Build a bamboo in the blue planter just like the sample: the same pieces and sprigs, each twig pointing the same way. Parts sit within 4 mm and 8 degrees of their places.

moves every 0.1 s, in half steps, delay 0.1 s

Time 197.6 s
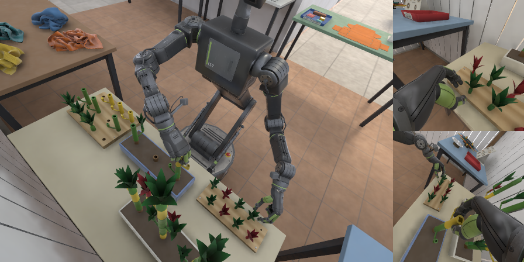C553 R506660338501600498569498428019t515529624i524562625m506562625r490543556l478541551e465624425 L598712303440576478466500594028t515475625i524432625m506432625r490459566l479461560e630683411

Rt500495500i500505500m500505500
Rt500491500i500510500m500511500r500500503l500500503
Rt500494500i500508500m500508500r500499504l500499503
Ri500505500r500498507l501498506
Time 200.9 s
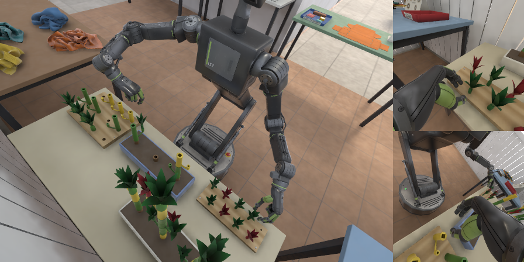C553 R445679426501600499598499478037t515521625i524573625m506573626r490540566l479539560e437632499 L598712303440576478466500594028t515475625i524432625m506432625r490459566l479461560e630683411

R477554485501498502500
R488534486
R496516493
hold
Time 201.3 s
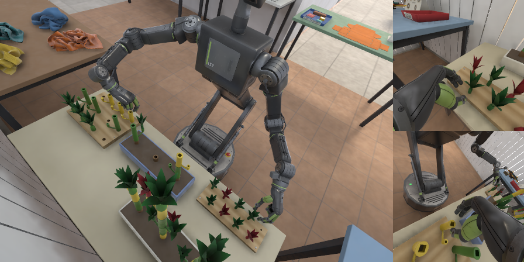C553 R438693425501600500598499483037t515521625i524573625m506573626r490540566l479539560e438636494 L597712303440577478466500594028t515475625i524432625m506432625r490459566l479461560e630683411

hold
hold
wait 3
R502502499
hold
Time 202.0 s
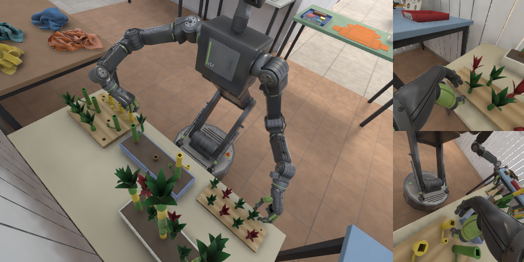C553 R438693425500600500598500482037t515521625i524573625m506573626r490540566l479539560e438637494 L597712303440576478466500594028t515475625i524432625m506432625r490459566l479461560e630683411

hold
hold
R500516500
R500532497
R502538499
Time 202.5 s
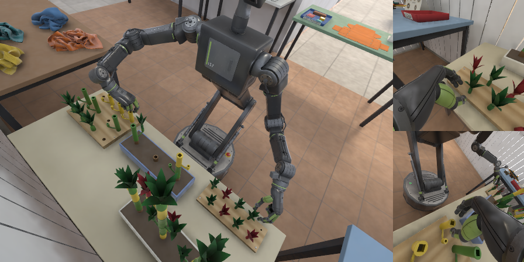C553 R438694425500600500598500482037t515521625i524573625m506573626r490540566l479539560e438637493 L597712303440576478466500594028t515475625i524432625m506432625r490459566l479461560e630683411

R500538500t500505500i500496500m500495500
R500532500
R500526500t500505500i500496500m500494500
R501516502t500505500i500496500m500494500
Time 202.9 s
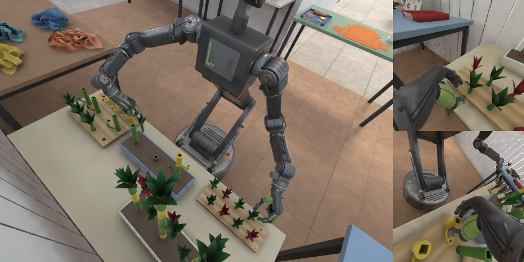C553 R438702424500600500598500482031t515524625i524570625m506570626r490540566l479539560e439640492 L597712303440577478466500594028t515475625i524432625m506432625r490459566l479461560e630683412

Rt500504500i500496500m500494500
Rt500505500i500496500m500494500
Rt500505500i500496500m500494500
Rt500500499i500496500m500499499
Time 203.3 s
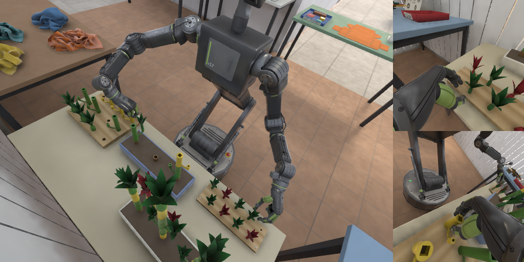C553 R438704424500600500598500483021t515529625i524566625m506563626r490540566l479539560e439641492 L597712303440577478466500594028t515475625i524432625m506432625r490459566l479461560e630683411

Rt500503499i499500500m500498499
Rt500508498i499499499m500497498r500500499l500500499
Rt501513497i499497499m500495498r500500497l500500497
Rt500510498l501500497
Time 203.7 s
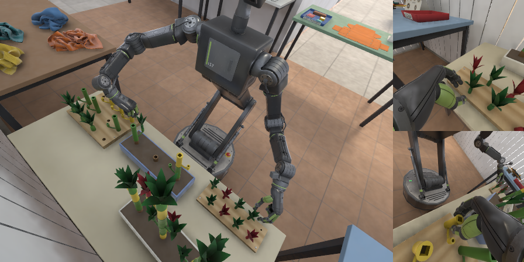C553 R438704424500600500598500483020t515528624i524564625m506562625r490540566l479539560e439641492 L597712303440577478466500594028t515475625i524432625m506432625r490459566l479461560e630683411

R500498500t500508498r500500497
R500484500r500500497l501501497e494486502
R500470500
R500468500r500500497
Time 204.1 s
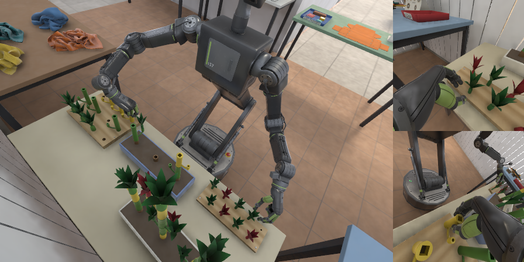C553 R438702424500600500598500483018t515530624i524565625m507562625r490540562l480539556e439640492 L597712303440577478466500594028t515475625i524432625m506432625r490459566l479461560e630683412

R500472500r500500497l500500498
R500484500
hold
Rr499501498l500501498
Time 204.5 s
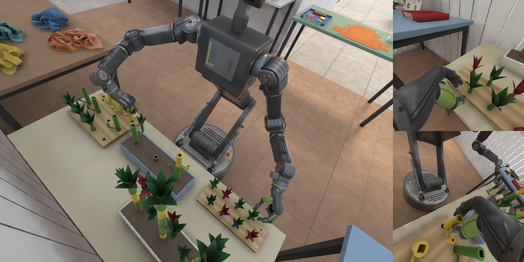C553 R438696424500600500598500482018t515530624i524565625m507562625r491540559l479540553e438637493 L597712303440576478466500594028t515475625i524432625m506432625r490459566l479461560e630683411

hold
hold
R504482505
R511460509r500502499l500501499
R520432512
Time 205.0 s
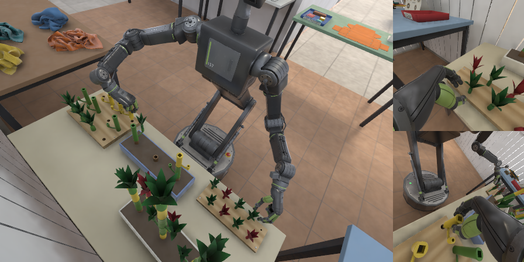C553 R438695425500600500598500483018t515530624i524565625m507562625r490541557l479541551e438637493 L597712303440577478466500594028t515475625i524432625m506432625r490459566l479461560e630683411

R532414510
R549408493
R563414473t500509497i499495498
R574438448t500510497e492486457
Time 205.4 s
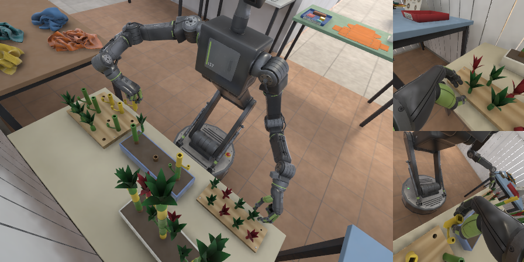C553 R445677426500600500598500482018t515530624i524565625m507562625r490542556l478542551e436631498 L597712303440576478466500594028t515475625i524432625m506432625r490459566l479461560e630683411

R577462433502504499500
R570482431500524497500t501509498i500496499
R558496438500546497500t501508498
R545502451499560498500t501510497
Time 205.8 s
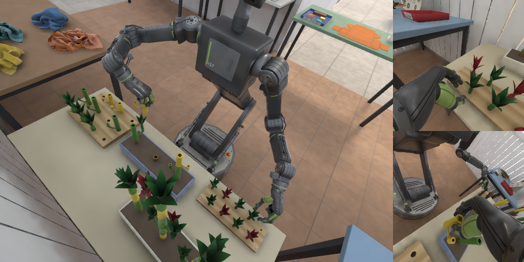C553 R463667411500600501596500470018t515530624i524564625m507562625r490542556l478542551e435630487 L598712303440577478466500594028t515475625i524432625m506432625r490459566l479461560e630683411

R538502458499564498500t501511497i499495499m499495498
R535502460497566497500m499494498
R535504460497566497500
R533504462499566498500
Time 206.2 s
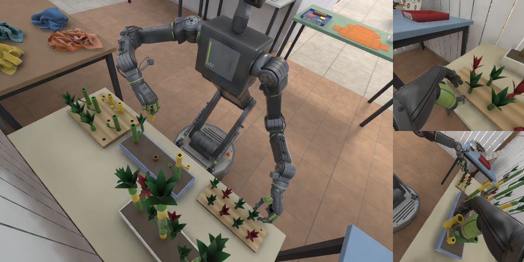C553 R471667401501600500571499429017t515531624i524565625m506561625r490542556l478542551e436632487 L597712303440577478466500594028t515475625i524432625m506432625r490459566l479461560e630683411

R535504460499566498500e499498483
R533506459499566498500
R532506457499566498500
R529506457499564498500
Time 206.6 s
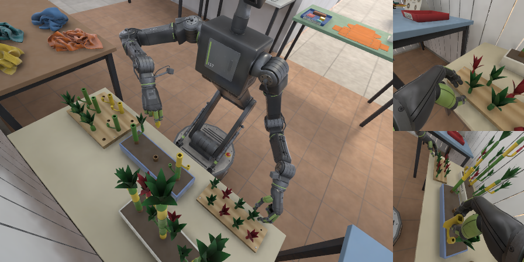C553 R479668392501600499529499404017t515531624i524565625m506561625r490542556l478542551e436632483 L598712303440576478466500594028t515475625i524432625m506432625r490459566l479461560e630683412

R525508452497566500500
R518512450497566500500
R513516450499566498500
R503518451500566500500
